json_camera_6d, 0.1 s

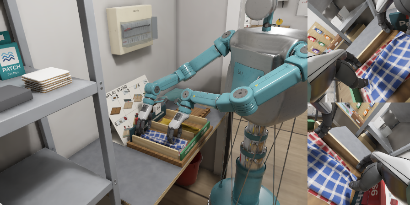R -43 146 1248, 4 91 42, -54 37 -75, 47, tips 15 16 124, 21 77 125, 4 78 125. L 107 180 1161, 5 91 42, 65 -35 67, 47, tips 15 -16 125, 21 -77 126, 4 -78 125. Base. Camera 742, -4 -91 -42
{"right": {"position": [-0.043, 0.146, 1.248], "rotation": [0.839, 0.201, -0.506, -0.544, 0.373, -0.752], "gripper": 0.047, "thumb": [0.015, 0.016, 0.124], "index": [0.021, 0.077, 0.125], "middle": [0.004, 0.078, 0.125]}, "left": {"position": [0.107, 0.180, 1.161], "rotation": [-0.756, -0.246, 0.607, 0.653, -0.347, 0.673], "gripper": 0.047, "thumb": [0.015, -0.016, 0.125], "index": [0.021, -0.077, 0.126], "middle": [0.004, -0.078, 0.125]}, "base": [0.000, 0.000, 0.000]}

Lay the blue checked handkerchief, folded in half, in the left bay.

{"right": {"position": [-0.045, 0.143, 1.249], "rotation": [0.839, 0.201, -0.506, -0.544, 0.373, -0.752], "gripper": 0.047, "thumb": [0.015, 0.016, 0.125], "index": [0.021, 0.077, 0.126], "middle": [0.004, 0.078, 0.125]}, "left": {"position": [0.109, 0.180, 1.158], "rotation": [-0.756, -0.246, 0.606, 0.653, -0.347, 0.673], "gripper": 0.047, "thumb": [0.015, -0.016, 0.125], "index": [0.022, -0.078, 0.126], "middle": [0.004, -0.078, 0.125]}, "base": [0.000, 0.000, 0.000]}
